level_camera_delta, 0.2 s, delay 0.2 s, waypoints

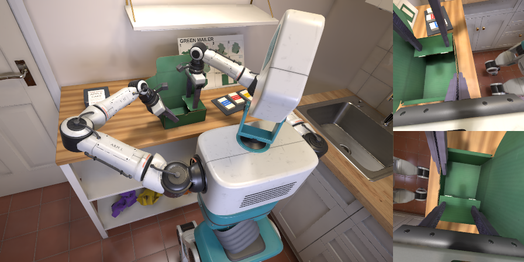R 39 671 879, -3 100 -1, -38 0 92, 80. L -35 709 775, 56 79 24, 39 0 -92, 3. Base. Camera 767, 7 71 70, 100 -9 0

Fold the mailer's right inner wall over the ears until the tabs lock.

R502554502505500489500 L503503501500501499497 B500500500
